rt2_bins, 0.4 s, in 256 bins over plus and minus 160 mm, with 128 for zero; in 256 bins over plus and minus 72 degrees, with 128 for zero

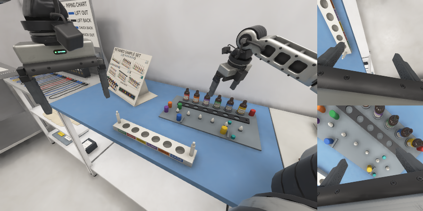R 365 -552 177, 24 -11 -96, -20 -98 7, 110. L 426 -43 270, 0 0 -100, 0 100 0, 110. Base. Camera 113 -50 419, 69 -47 -55, -57 -82 0

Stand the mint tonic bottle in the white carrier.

0 142 111 128 127 121 85 0 128 128 128 128 128 128 0 128 128 128
